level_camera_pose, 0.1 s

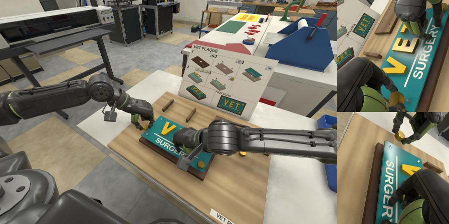R 49 459 257, 0 100 0, -61 0 80, 15, tips 14 23 123, 16 62 124, 6 44 72, -10 40 64, -21 39 58. L -92 424 351, 0 100 0, -96 0 -29, 9, tips 16 -29 124, 16 -63 126, 7 -45 63, -10 -43 56, -22 -42 51. Base. Camera 529, 0 70 72, 100 0 0
R512615314500600500439500580015t500500500i500500500m500500500r500500500l500500500 L477606338500600500404500471009t500500500i500500500m500500500r500500500l500500500 B500500500

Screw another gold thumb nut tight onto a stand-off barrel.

R513618314500600501439499580002t501506499i499501500l501500500 L478607337500600500404500471000t501488497i502512496
